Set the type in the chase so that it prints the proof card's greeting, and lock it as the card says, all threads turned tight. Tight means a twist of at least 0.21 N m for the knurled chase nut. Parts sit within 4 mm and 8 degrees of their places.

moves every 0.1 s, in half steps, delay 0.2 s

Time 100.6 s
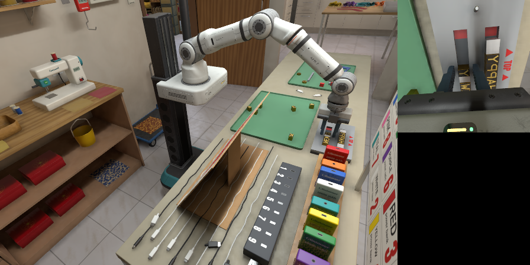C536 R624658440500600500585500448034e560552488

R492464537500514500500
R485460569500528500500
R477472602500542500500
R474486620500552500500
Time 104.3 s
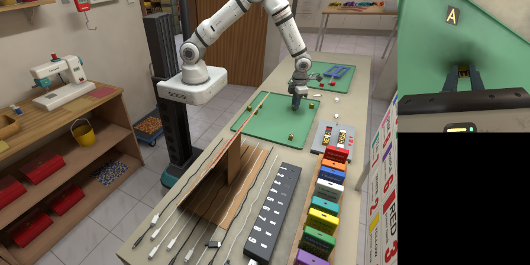C536 R610657501500600500504500400021e558523519

R531472391498446501500
R534492377498440501500
R536498376498440501500
R536500376500440500500
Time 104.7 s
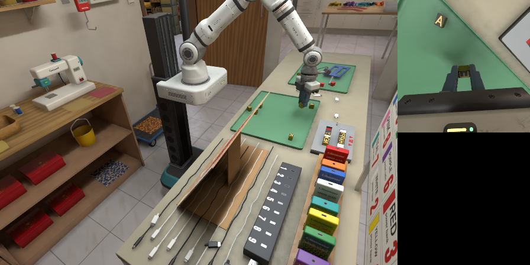C536 R615647485500600500531500405021e555523512

R534500377500440500500
R531506388499446498500
R527510405497454499500
R518514436497466499500
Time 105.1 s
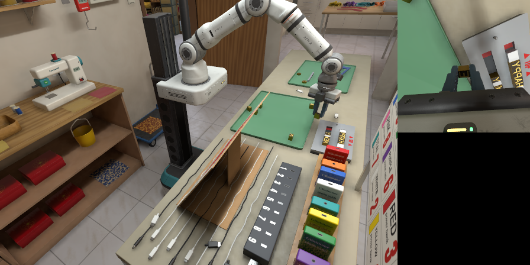C536 R622647460499600501568501427021e558535499

R511516463499478498500
R505510485499490498500
R501504497500496500500
hold
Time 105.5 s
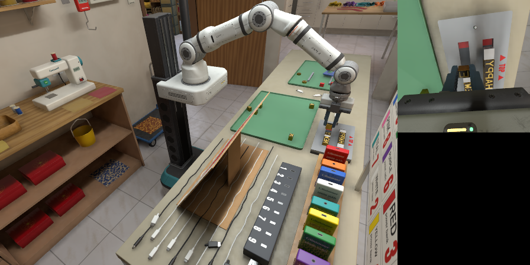C536 R627650446500600500584500446021e560546492

hold
R500498500
hold
R500504500
R499516498
R499522498
